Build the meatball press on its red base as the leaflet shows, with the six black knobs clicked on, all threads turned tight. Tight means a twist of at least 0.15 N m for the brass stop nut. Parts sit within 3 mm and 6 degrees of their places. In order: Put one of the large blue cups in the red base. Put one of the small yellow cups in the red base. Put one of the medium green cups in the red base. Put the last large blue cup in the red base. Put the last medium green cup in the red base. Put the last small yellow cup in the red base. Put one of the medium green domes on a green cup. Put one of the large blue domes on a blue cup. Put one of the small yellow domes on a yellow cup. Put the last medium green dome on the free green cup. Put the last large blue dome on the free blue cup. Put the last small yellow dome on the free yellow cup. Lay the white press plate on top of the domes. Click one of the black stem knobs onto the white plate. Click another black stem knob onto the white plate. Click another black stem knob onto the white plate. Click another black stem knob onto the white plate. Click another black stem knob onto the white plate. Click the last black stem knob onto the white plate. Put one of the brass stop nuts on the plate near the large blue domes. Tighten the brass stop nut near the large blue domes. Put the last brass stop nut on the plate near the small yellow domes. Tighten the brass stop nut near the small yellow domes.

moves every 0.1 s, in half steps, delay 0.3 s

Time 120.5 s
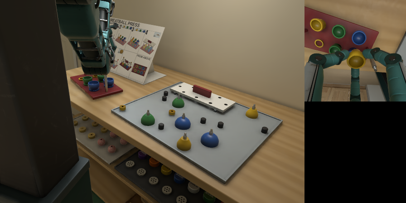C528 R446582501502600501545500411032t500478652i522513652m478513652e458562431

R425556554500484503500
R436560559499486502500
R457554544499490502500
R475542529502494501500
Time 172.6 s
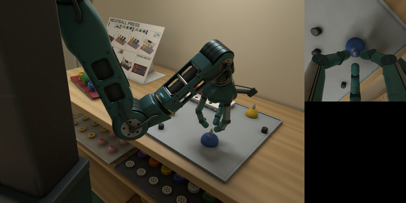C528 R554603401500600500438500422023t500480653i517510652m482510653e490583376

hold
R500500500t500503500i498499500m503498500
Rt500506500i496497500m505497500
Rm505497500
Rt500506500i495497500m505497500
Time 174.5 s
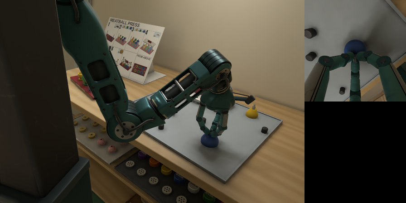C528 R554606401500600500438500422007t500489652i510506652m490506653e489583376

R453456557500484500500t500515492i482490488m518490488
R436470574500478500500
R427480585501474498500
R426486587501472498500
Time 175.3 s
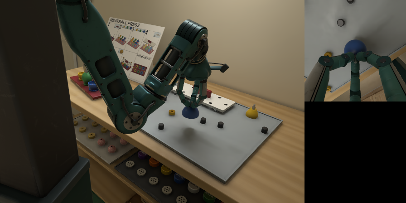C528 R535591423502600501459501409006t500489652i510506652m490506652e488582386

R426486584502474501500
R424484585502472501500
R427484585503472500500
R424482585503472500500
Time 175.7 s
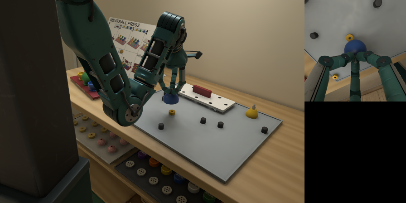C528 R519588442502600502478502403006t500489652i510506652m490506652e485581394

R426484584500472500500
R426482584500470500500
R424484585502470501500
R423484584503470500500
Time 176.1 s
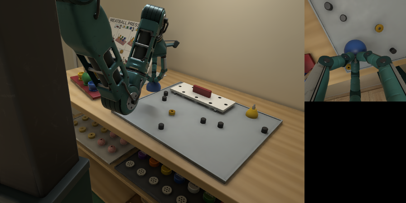C528 R504584460502600503498503400006t500489652i510506652m490506652e481577405

R421482583503470500500
R421480580503470500500
R418480577503470500500
R415480572503470500500
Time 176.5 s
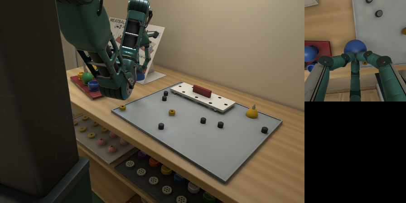C528 R490581475502600503517502402006t500489652i510506652m490506652e478573414

R408482564502470501500
R405488553502468501500
R407500528502468501500
R412516501499468502500t500515492i481490488m519491489
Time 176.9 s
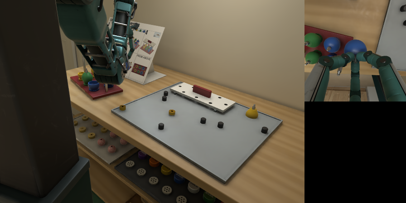C528 R470577493502600504541503409006t500489652i510506652m490506652e469564428

R423536473496468502500i481490488m519491489
R433552456494470500500i481490488m519491489
R453554457494478500500i481490488m519491489
R474544472497488500500m519491488
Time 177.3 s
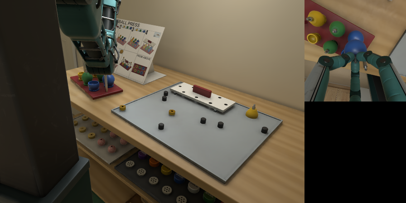C528 R450578497500600503561502421006t500489652i510506652m490506652e461563430

R490526487i481490488m519491488
Rm519491488
R500500500499500502500i481490488m519491489
Ri481490488m519491489
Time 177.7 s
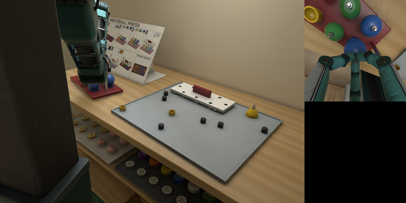C528 R441589490501600500572500430006t500489652i510506652m490506653e459569423

Ri481490487m519491488
R500502500i481490487m519491488
R500510500i481490487m519491488
R500520500497500500500i481490488m519491488
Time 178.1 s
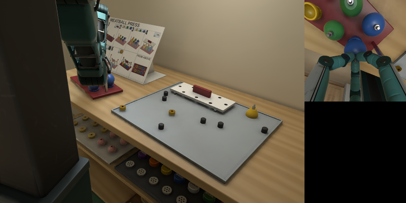C528 R441589490500600500572500430006t500489652i510506652m490506653e459568423

R499524502496500502500t500511494i487494492m514494492
R499522502496500502500i487494492m514494492
R500518500i487494492m514494492
R500512500i486493492m514494492
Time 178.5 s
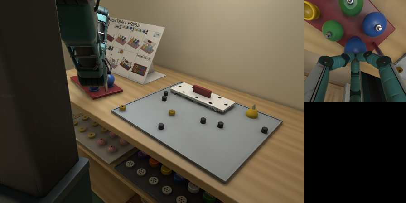C528 R441592490499600498572499430006t500489652i510506652m490506653e459569423

R502510501i486493492m514494492
R500508500i486493492m514495492
R500510500i486493492m514495492
R500510500i486494492m514495492
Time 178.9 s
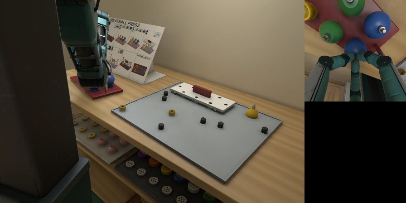C528 R441596490499600497572498430006t500489652i510506652m490506653e459570422

Ri486494492m514495492
Ri486494492m514495492
Rt500512494i485493492m515494492
Ri485493492m515494492
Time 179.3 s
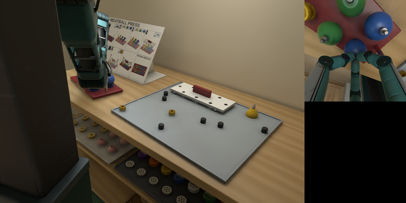C528 R441597490499600497572499430006t500489652i510506652m490506652e459570421

Rt500509495i489495494m511496494
Rt500503498i496498498m504498498
Rt500499500i501500500m499500500
Rt500499500i501501500m499501500
Rt500499500i502501500m498501500
Rt500498500i502501500
Rt500494500i505503500m496502500
Ri505503500
Ri503502500
hold
R500496500
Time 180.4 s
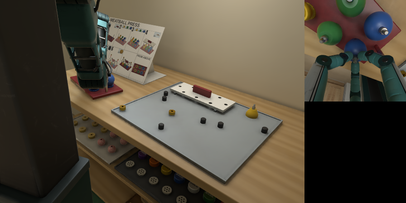C528 R441597490499600497572499430017t500483653i515508652m486508653e459570421

R500476500
R503454503
R518438513500506500500
R536432526500516500500t500499500i501501501m498501500
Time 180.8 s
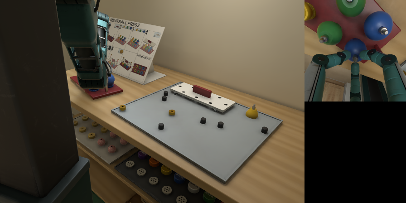C528 R441596490499600497572499430021t500481653i517510652m484509653e459570422

R564440536500526500500
R587452537499532502500
R604468523499536502500
R611482503500536500500
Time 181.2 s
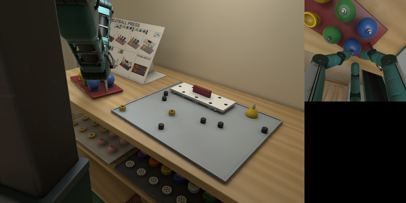C528 R448583495499600498564499423023t500480653i517510653m483510653e462564429

R611496482500534497500
R608502466500532497500
R606510459501530498500
R605512458501528498500
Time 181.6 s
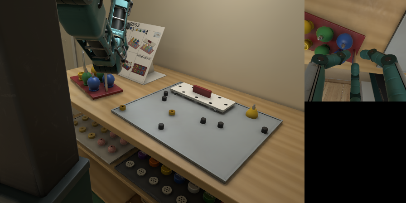C528 R471578496497600497542499409024t500480653i518510653m482510653e472561431

R606514456501528498500
R607512458498530499500
R606512459498530499500
R606512462500530497500
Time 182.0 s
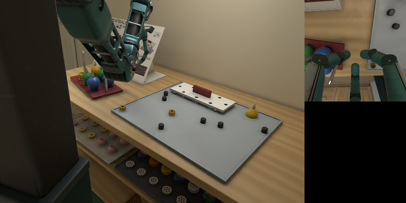C528 R493580487498600499522500402024t500480653i518510653m482510653e482566424

R606512462501530498500
R606512459500530500500
R606512459498530499500
R606512459500530497500
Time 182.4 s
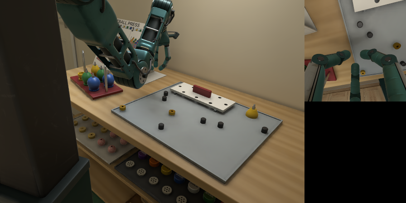C528 R516583479498600500500500400024t500480653i518510653m482510653e491567418

R606514459500530497500
R606514459500530497500
R605512458501528498500
R605512458501528498500
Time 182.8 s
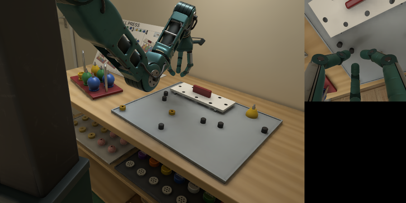C528 R539586470498600500477499403024t500480653i518510653m482510653e500566413

R606514456500528497500
R606514459500528497500
R606514459500530497500
R606514459501532498500
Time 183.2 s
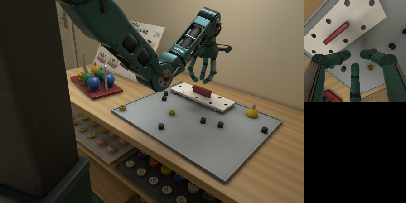C528 R561589462498600500458499409024t500480653i518510653m482510653e510562409

R605514461500532497500
R605512461500534497500
R605514461500536497500
R598518463500536497500
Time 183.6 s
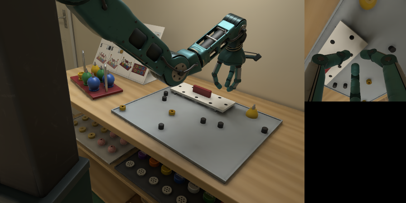C528 R583592453499600500439499421024t500480653i518510653m482510653e520555406

R573522473500528497500
R546524484500518497500
R521516494500510497500
hold
